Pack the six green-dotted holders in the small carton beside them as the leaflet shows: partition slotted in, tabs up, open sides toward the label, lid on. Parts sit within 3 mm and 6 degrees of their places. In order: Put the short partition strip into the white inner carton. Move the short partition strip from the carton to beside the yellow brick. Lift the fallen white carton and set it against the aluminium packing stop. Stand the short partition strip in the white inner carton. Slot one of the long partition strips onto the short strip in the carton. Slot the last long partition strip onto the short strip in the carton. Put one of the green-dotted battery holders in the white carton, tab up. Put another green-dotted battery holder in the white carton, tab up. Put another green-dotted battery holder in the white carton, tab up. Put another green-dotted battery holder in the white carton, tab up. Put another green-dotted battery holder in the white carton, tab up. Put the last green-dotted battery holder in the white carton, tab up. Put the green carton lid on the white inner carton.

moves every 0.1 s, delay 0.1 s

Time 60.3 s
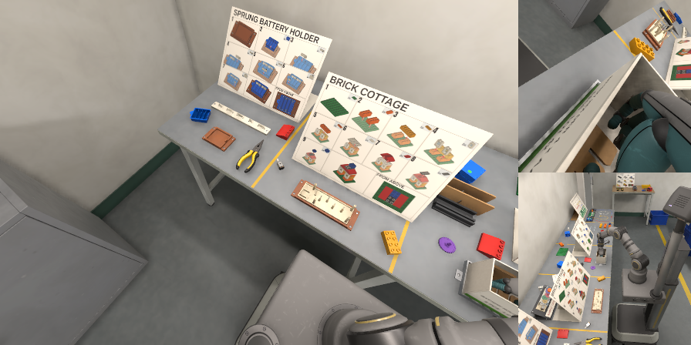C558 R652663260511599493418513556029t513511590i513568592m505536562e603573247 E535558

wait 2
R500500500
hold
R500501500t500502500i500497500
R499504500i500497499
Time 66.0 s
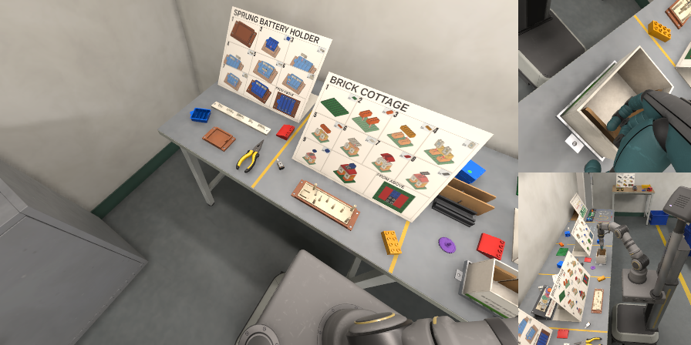C558 R670645248534591477424541551024t513514591i513564591m505537562e601570246 E535558

R503500499
R501498500
R500494501i499503501
R498489502
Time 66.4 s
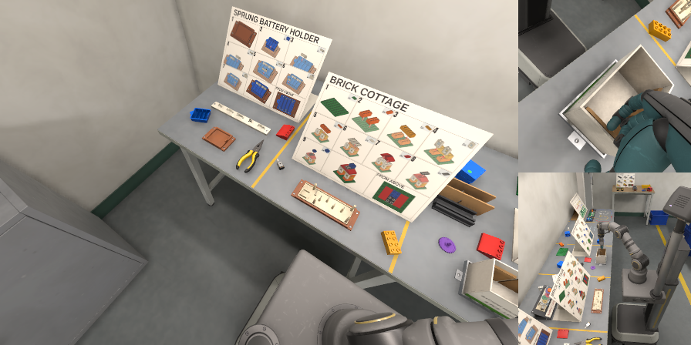C558 R671645248534591477424541551025t513514591i513566592m505537562e602570246 E535558

R494483505i500499500
R490480507i501498499
R491484506
Ri500498499
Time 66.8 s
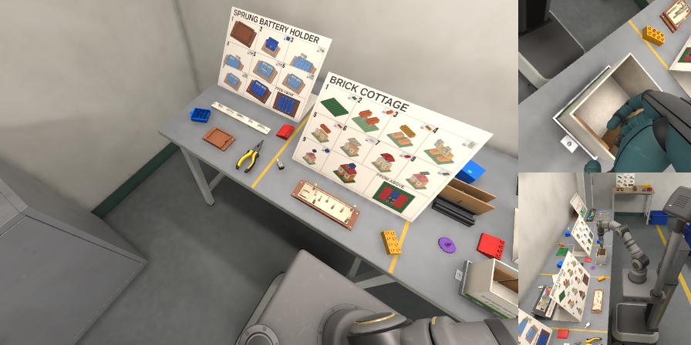C558 R669639249534591477425541551025t513514591i513566592m505537562e599568246 E535558

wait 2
R500500501
Rt500499503i499503504
Rt501493510i499510511
Rt501484513i499519513
